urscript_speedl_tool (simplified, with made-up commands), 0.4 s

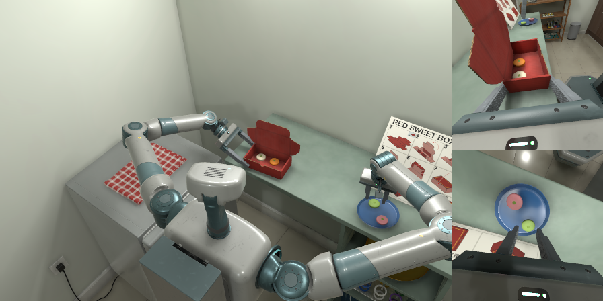R 463 1265 975, 12 97 22, -88 0 47, 49. L 1 1297 1268, 73 53 -44, -51 -1 -86, 103. Base. Camera 1316, -6 70 71, 100 9 0

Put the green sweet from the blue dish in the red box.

right: speedl(in_tool([0.015, 0.001, 0.057, 0.01, 0.00, 0.02]), a=5)
right: rq_move(158)
left: speedl(in_tool([0.000, 0.000, 0.000, 0.00, 0.00, 0.00]), a=5)
left: rq_move(52)
set_base([0.000, 0.000, 0.000])
